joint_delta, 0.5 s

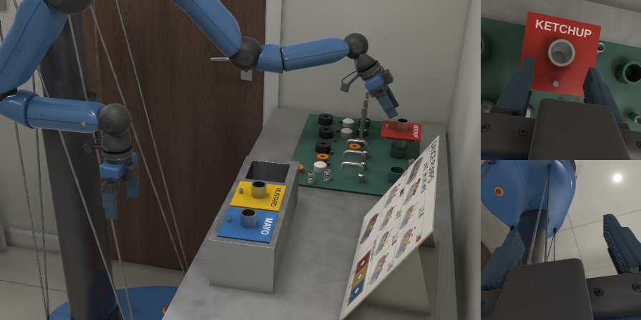R joints -1 -46 140 0 -93 1, 162 -215 92, 0 0 -100, -1 -100 0, 94. L joints 23 33 67 10 -67 -18, 711 444 162, 57 6 -82, 11 -99 0, 58. Torso joints 786. Base. Camera 892 -1373 925, -30 83 -47, 94 35 1

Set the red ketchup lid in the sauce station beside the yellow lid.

L494539394502568493500 B500500500
